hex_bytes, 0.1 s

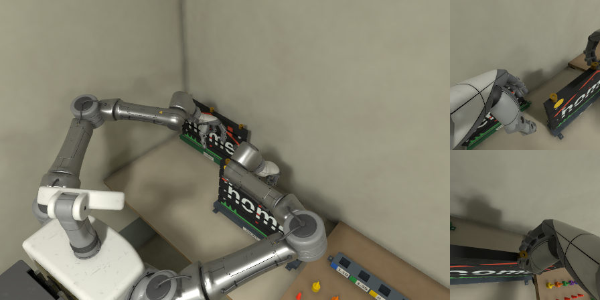R 193 941 832, -1 100 0, 92 1 39, 13, tips 16 37 134, 25 66 134, 7 65 135, -11 47 60. L -8 891 1013, 15 97 -21, -81 0 -59, 68, tips 12 -9 134, 26 -93 136, 7 -93 136, -11 -44 71. Base. Camera 1270, 3 68 74, 100 -4 0

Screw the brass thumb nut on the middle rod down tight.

8078018017E77FA8EFFF47FF7BC81A80D82480B80183280C8008008007F9800800800800800566800800800800800800800800800800800800800800800
